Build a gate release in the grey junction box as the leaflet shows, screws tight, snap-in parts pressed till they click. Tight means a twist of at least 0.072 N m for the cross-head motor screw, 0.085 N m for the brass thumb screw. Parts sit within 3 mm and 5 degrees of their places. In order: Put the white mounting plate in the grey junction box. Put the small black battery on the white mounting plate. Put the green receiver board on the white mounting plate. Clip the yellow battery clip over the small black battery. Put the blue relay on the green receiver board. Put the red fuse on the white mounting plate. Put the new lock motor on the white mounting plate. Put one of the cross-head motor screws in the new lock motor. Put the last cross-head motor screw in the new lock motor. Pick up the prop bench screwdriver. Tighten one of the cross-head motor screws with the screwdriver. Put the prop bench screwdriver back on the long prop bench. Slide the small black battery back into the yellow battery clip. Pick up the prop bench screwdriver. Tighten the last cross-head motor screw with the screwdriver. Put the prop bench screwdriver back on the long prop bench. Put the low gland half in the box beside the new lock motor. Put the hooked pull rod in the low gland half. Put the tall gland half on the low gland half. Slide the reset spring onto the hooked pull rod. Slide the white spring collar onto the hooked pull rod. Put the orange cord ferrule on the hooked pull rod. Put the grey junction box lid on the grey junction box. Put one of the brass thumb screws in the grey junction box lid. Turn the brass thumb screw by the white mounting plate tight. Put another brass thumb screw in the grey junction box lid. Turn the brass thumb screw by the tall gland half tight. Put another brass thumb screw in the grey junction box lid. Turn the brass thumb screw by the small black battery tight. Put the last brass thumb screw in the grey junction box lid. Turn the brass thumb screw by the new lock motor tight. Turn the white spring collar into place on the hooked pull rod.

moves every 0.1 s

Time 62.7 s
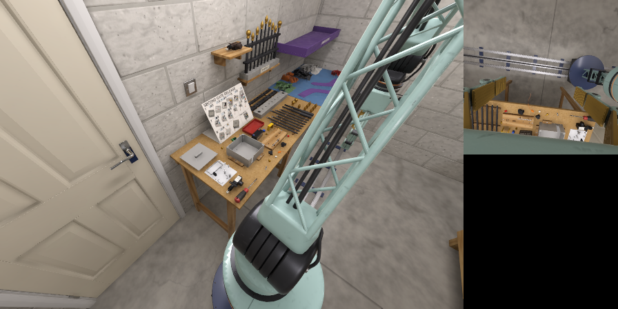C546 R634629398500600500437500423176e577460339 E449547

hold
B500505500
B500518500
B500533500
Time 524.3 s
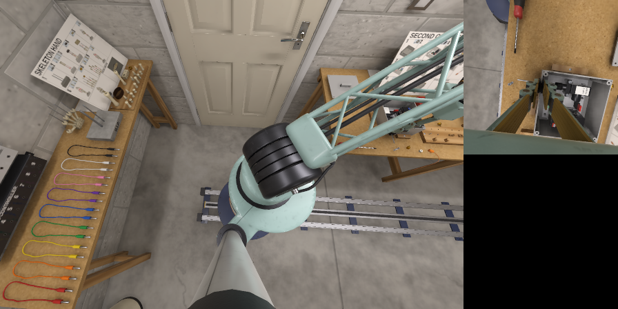C568 R708687360491600501506500600012e653507334 E455569

hold
R499508500
R499506500
R500503500
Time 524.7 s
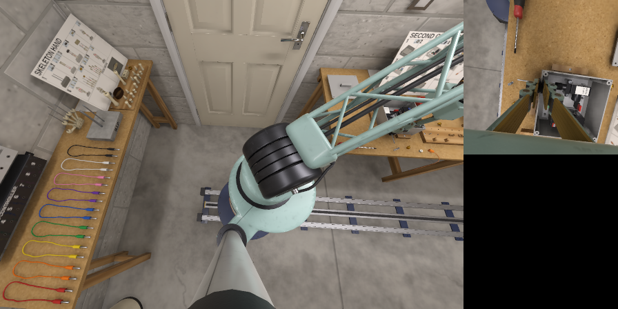C568 R708687360491600501506500600012e652506334 E455569

R500501499
R500499499
R500498500
R500498500
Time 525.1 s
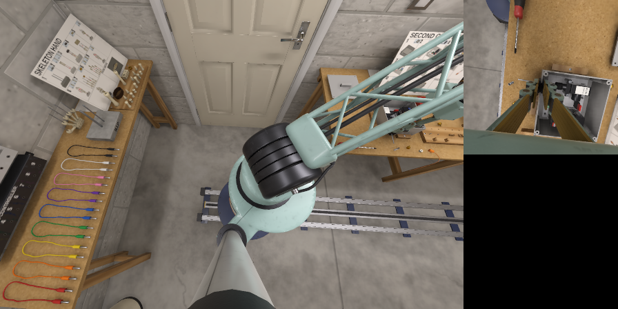C568 R708686360491600501506500600012e652506333 E455569

hold
hold
hold
R500497500
R500496500
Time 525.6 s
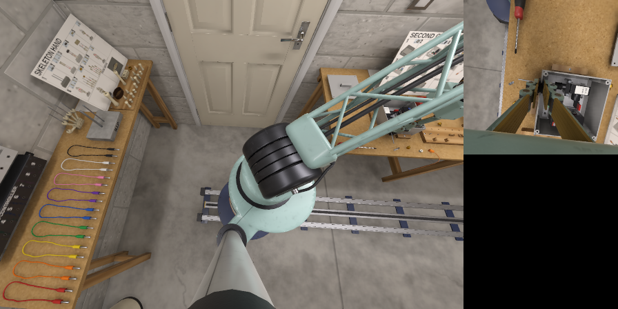C568 R708685359491600501506500600012e651505333 E455569

R500500500
R500505500
R500508500
R500507500
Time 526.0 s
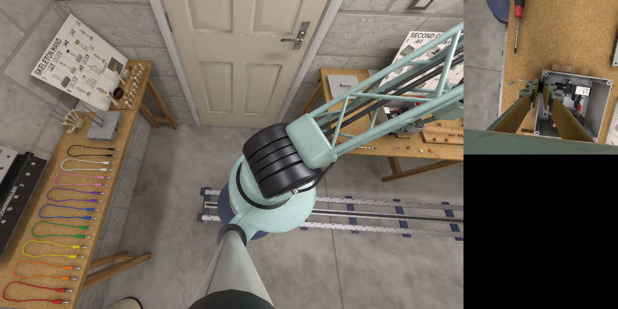C568 R708687360491600501506500600012e652506334 E455569

R500508500
R500511500
hold
hold
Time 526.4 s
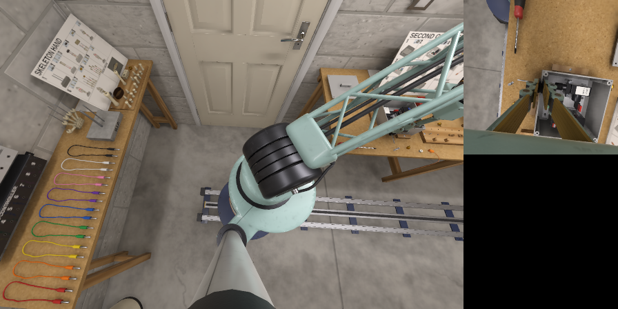C568 R708687360491600501506500600012e653507334 E455569

hold
R500508500
R500506500
R500504500
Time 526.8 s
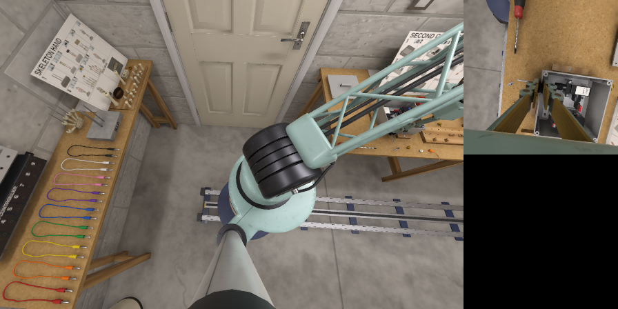C568 R708687360491600501506500600012e652507334 E455569

R500501500
R500499500
R500498500
R500498500
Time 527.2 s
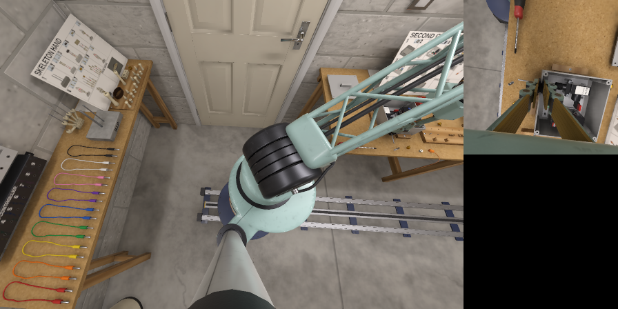C568 R708686359491600501506500600012e652506333 E455569

hold
hold
R500497500
R500496500
R500500500
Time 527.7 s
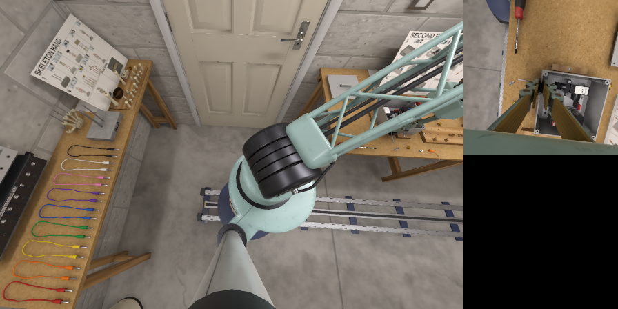C568 R708685359491600501506500600012e651505333 E455569

R500505500
R500508500
R500508500
R500508500
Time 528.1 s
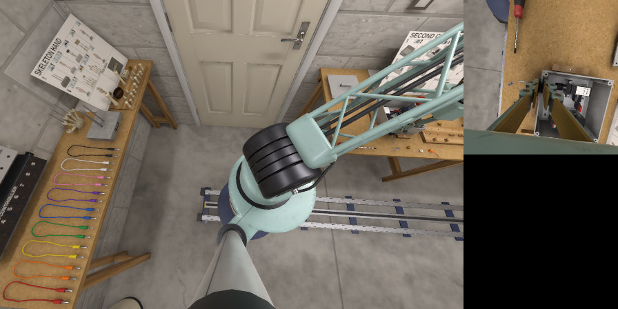C568 R708687359491600501506500600012e652507334 E455569

R499509500
R499509500
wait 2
R500507500
R500505500
R500503500
R500501500
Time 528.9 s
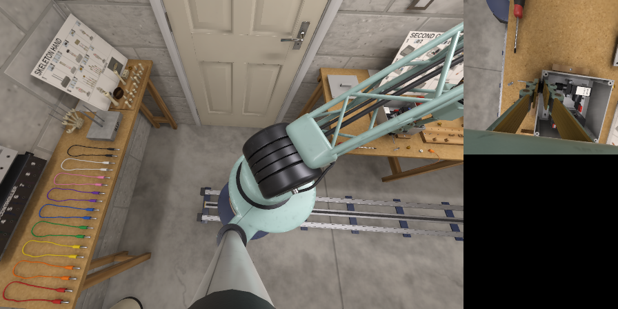C568 R708687360491600500506500600012e652507334 E455569

R500499500
R500497500
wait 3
R500499500
R500500500500500500513
R501500500
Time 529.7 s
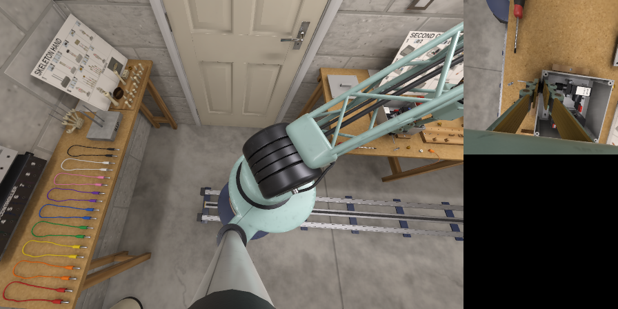C568 R708688359491600500506500600012e652507334 E455569

hold
hold
R500499500
R500492500
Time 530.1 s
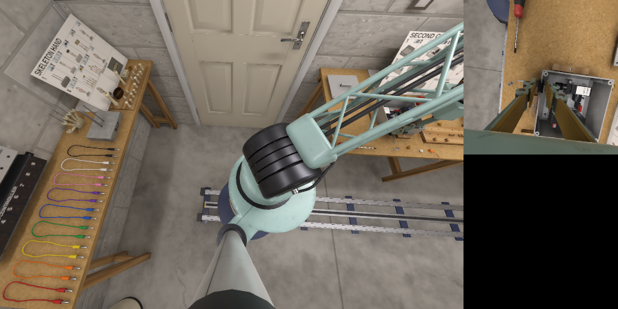C568 R708687359491600500506500600026e652507334 E455569

R499483500
R499476500
R500474498500500500506
R501474487500505499500
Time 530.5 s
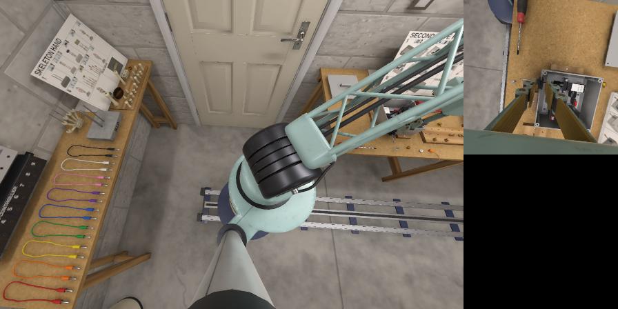C568 R708678359492600501506500600026e648500332 E455569

R504477473499510497500
R505492459499512497500
R506510454499512497500
R505528460499511497500
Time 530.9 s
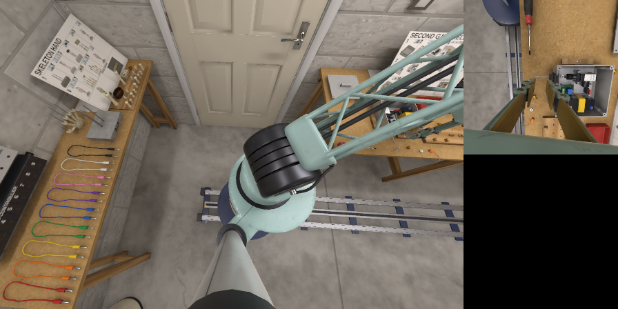C568 R710675344497600501523500597032e647494322 E455569

R503535472499509497500
R502533485498506498500
R501523494498503498500
R500511500
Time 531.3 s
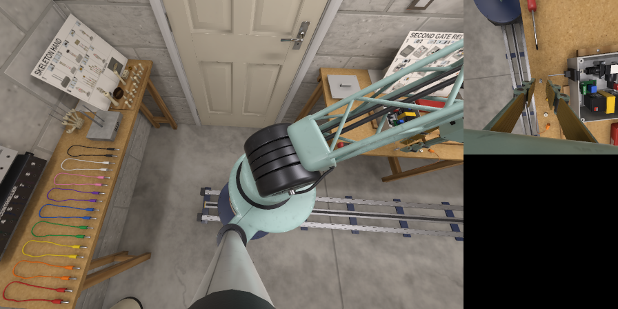C568 R711687335499600501532499595032e653501319 E455569

R500503500
hold
R499500501500500500500
hold
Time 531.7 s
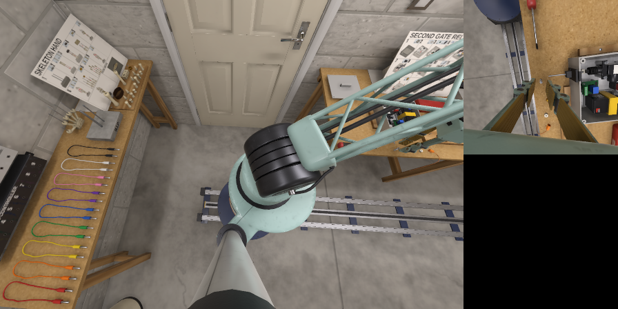C568 R711688335500600500532500595032e653502319 E455569

R500500500
R500501500500500500491
R500506500
R500511500
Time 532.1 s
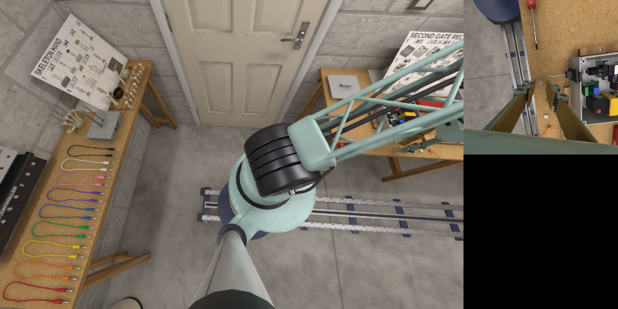C568 R711690335500600500532500595026e654502319 E455569

R500514500
R500515500
R500514500
R500512500
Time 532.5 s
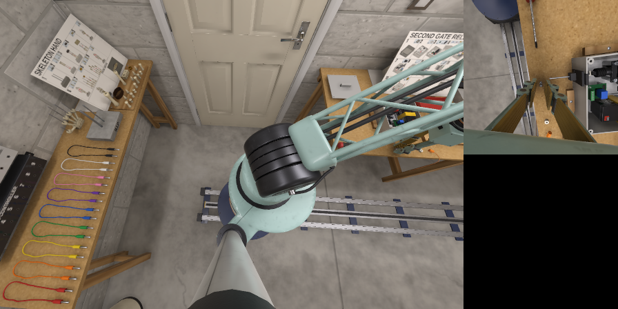C568 R711696335500600500532500595023e657507320 E455569

R500507500
hold
hold
R500499500500500500477
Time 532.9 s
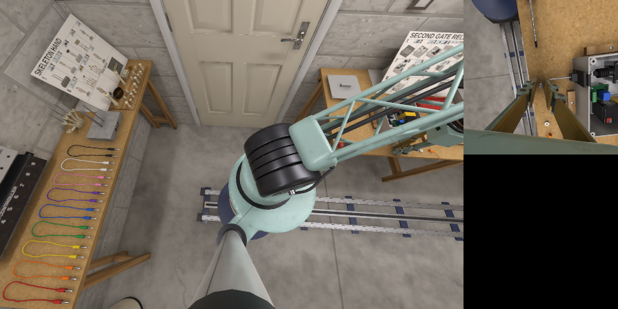C568 R711697335500600500532500595023e658508320 E455569

hold
hold
hold
hold
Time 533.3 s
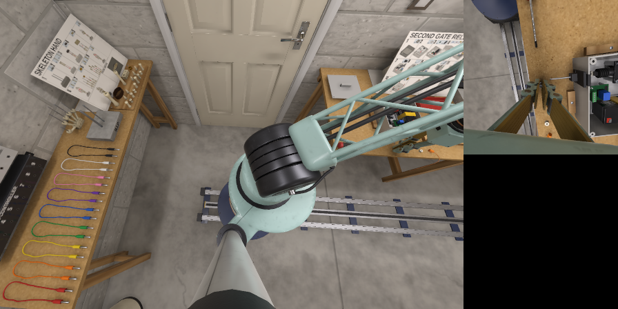C568 R711697335500600500532500595007e658508320 E455569

hold
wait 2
R500491500
R500482500
R499478499504503503500
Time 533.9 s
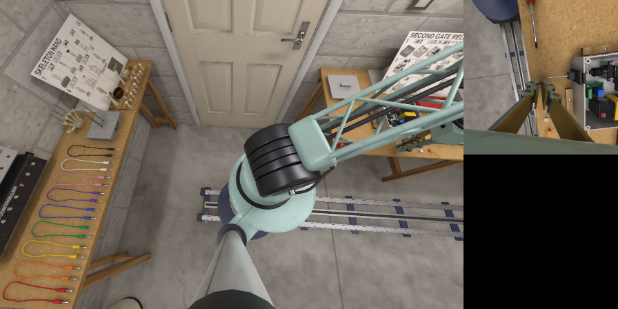C568 R711692335500600501533499594007e656505320 E455569

R499481499508506506500
R499488497513509510500
R498496496517511512500
R498502494520512513500
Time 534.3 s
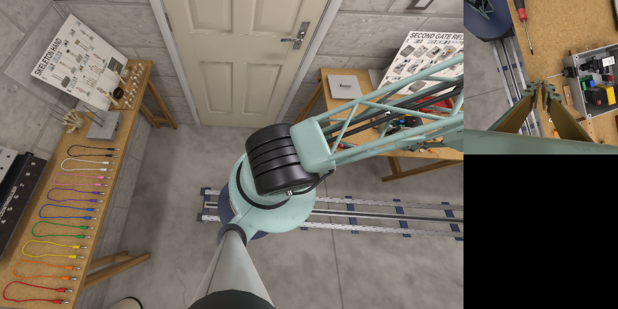C568 R710688334488598519547489588007e657504309 E455569

R498501492521513512500
R498500491521513512500
R498501490521514512500
R498501490520514513500
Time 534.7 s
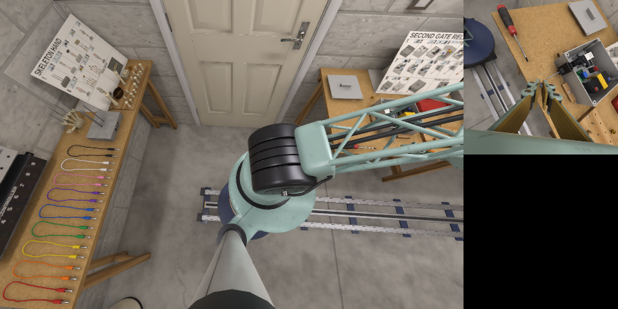C568 R709688331479586547566477572007e665513291 E455569

R497501489520513513500
R497501490521513512500
R497502491521514512500
R497502492520514512500
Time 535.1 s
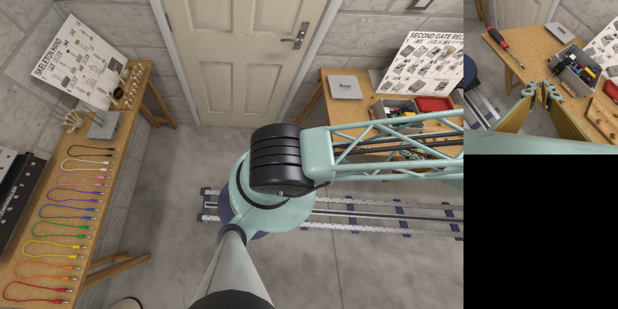C568 R708688327477565572582474550007e672526273 E455569

R497503493520514512500
R498503496520514512500
R498503498520514512500
R498504501520513512500
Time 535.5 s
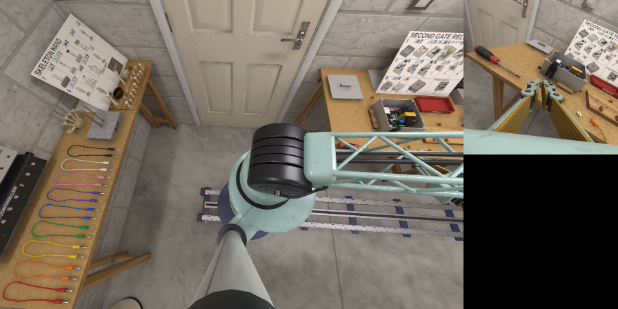C568 R707689325482544588593478530007e677543258 E455569

R498504504521514512500
R499505508521514512500
R499505511520514512500
R500509514518513511500
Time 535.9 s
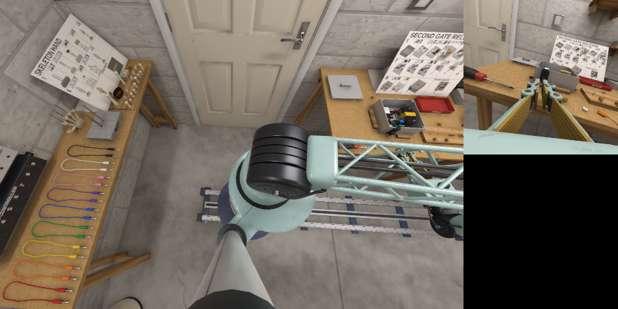C568 R706691330497513599600493504007e682562251 E455569

R501514515516512510500
R501517512511508506500
R500516508
R499510504
